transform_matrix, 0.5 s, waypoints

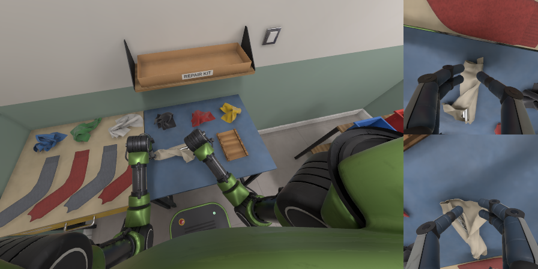R 459 -79 860, 0 0 -100, -97 26 0, 27, tips 0 -23 145, 12 22 146, -12 22 146. L 496 175 857, 0 0 -100, 100 8 0, 22, tips 0 19 145, 12 -20 146, -12 -20 146. Base. Camera 99 -16 1604, 51 -12 -85, -23 -97 0
right matrix: -0.258 -0.966 0.001 0.459 -0.966 0.258 -0.001 -0.079 0.001 -0.001 -1.000 0.860; gripper: 0.027; thumb: 0.000 -0.023 0.145; index: 0.012 0.022 0.146; middle: -0.012 0.022 0.146
left matrix: -0.081 0.997 -0.005 0.496 0.997 0.081 0.002 0.175 0.003 -0.004 -1.000 0.857; gripper: 0.022; thumb: 0.000 0.019 0.145; index: 0.012 -0.020 0.146; middle: -0.012 -0.020 0.146
base: 0.000 0.000 0.000

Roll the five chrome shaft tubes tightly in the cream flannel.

right matrix: -0.258 -0.966 0.000 0.431 -0.966 0.258 -0.001 -0.020 0.001 0.000 -1.000 0.849
left matrix: -0.104 0.995 0.001 0.516 0.995 0.104 0.000 0.190 0.000 0.001 -1.000 0.834; gripper: 0.024; thumb: 0.000 0.021 0.146; index: 0.012 -0.020 0.147; middle: -0.012 -0.020 0.147
